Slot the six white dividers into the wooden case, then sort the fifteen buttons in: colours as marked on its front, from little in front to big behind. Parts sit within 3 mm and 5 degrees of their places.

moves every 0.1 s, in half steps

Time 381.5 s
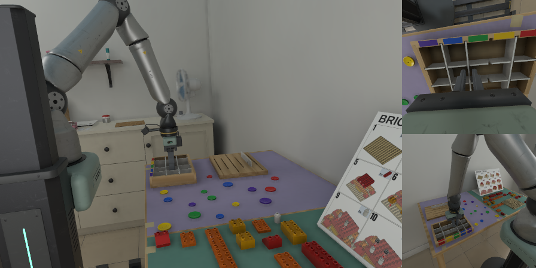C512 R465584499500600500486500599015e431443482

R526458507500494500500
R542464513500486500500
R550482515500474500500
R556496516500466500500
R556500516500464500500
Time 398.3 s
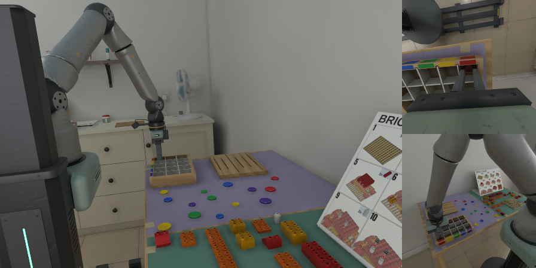C512 R449582527500600500486500599018e415448494

R510450486
R530464459
R548480435500500500514
R559494418
R563500410
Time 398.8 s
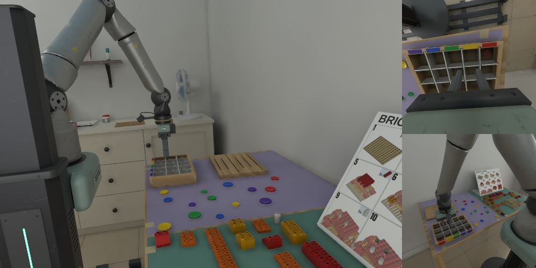C512 R460575511500600500486500599032e420440484

R565502409
R564500412
R564502412
R563502410
R563500410
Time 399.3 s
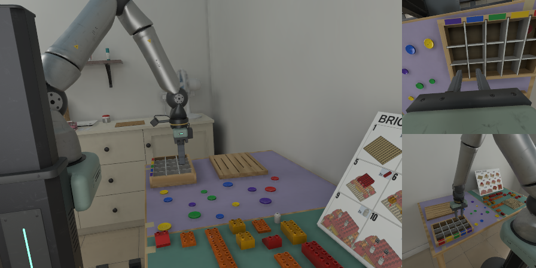C512 R477576487500600501485499599032e435438473

R563500410
R565502409
R566502411
R564502412
R564502412
